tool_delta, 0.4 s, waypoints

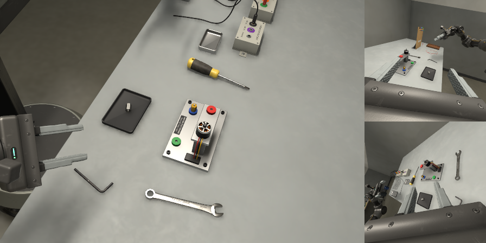R -136 493 306, 78 40 48, 19 58 -79, 40. L 8 485 829, -8 7 -99, -100 4 8, 110. Camera 1554, 8 80 59, 100 -10 0

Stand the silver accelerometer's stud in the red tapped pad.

R476483555491479539500 L500500499
